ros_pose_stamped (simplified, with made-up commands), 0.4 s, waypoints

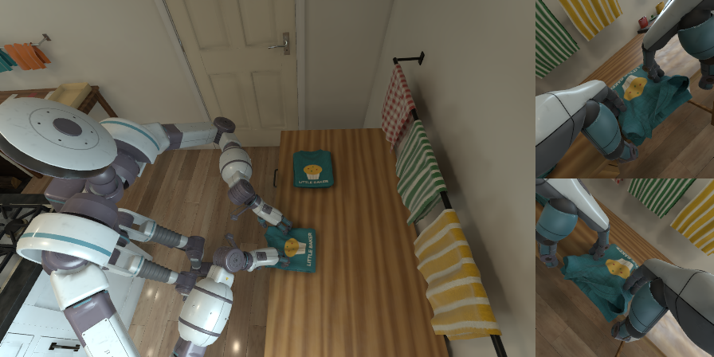R 593 -82 816, 5 2 -100, 96 27 5, 80, tips 21 8 154, 30 108 155, 5 108 155. L 600 80 814, 6 -1 -100, -96 26 -7, 79, tips 21 -8 153, 30 -108 154, 6 -108 154. Base. Camera 738 -410 1886, -15 57 -81, 99 9 -12
right_pose: {position: {x: 0.5934, y: -0.0821, z: 0.8159}, orientation: {x: 0.605, y: 0.796, z: 0.023, w: 0.012}}
right_gripper: {position: 0.0799}
right_thumb: {thumb_x: 0.0209, thumb_y: 0.0081, thumb_z: 0.1535}
right_index: {index_x: 0.0302, index_y: 0.1085, index_z: 0.1546}
right_middle: {middle_x: 0.0055, middle_y: 0.1083, middle_z: 0.1547}
left_pose: {position: {x: 0.5996, y: 0.0800, z: 0.8138}, orientation: {x: -0.610, y: 0.792, z: -0.025, w: 0.021}}
left_gripper: {position: 0.0795}
left_thumb: {thumb_x: 0.0210, thumb_y: -0.0079, thumb_z: 0.1533}
left_index: {index_x: 0.0299, index_y: -0.1077, index_z: 0.1543}
left_middle: {middle_x: 0.0058, middle_y: -0.1078, middle_z: 0.1545}
base: {forward: 0.0000, left: 0.0000, turn_left: 0.000}

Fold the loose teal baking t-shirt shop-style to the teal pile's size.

right_pose: {position: {x: 0.5765, y: -0.0818, z: 0.8136}, orientation: {x: 0.605, y: 0.795, z: 0.033, w: 0.019}}
right_gripper: {position: 0.0802}
right_thumb: {thumb_x: 0.0210, thumb_y: 0.0077, thumb_z: 0.1535}
right_index: {index_x: 0.0292, index_y: 0.1076, index_z: 0.1546}
right_middle: {middle_x: 0.0055, middle_y: 0.1084, middle_z: 0.1548}
left_pose: {position: {x: 0.5838, y: 0.0804, z: 0.8108}, orientation: {x: -0.610, y: 0.791, z: -0.037, w: 0.029}}
left_gripper: {position: 0.0799}
left_thumb: {thumb_x: 0.0210, thumb_y: -0.0075, thumb_z: 0.1533}
left_index: {index_x: 0.0299, index_y: -0.1079, index_z: 0.1543}
base: {forward: 0.0002, left: 0.0000, turn_left: 0.000}
